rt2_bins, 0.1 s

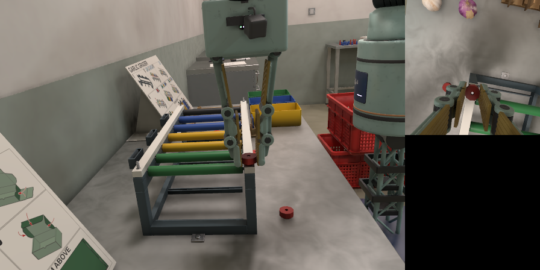R 592 791 164, 0 0 -100, 100 6 0, 25. Base. Camera 600 1302 372, 13 -94 -32, -99 -10 -9

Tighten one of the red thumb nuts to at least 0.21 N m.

0 128 128 128 128 128 128 234 128 128 128
